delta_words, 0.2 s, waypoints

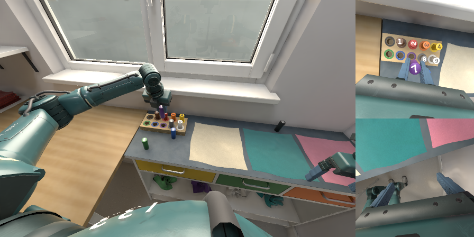R 495 425 167, 0 100 0, 97 0 -26, 110. L -75 375 482, 9 94 32, 96 0 -27, 25. Base. Head 15 42. Camera 1303, 0 67 74, 100 0 0

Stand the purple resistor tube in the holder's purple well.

R right 0 L left 3 down 18 away 11 ccw 5 tipleft 1 close 5
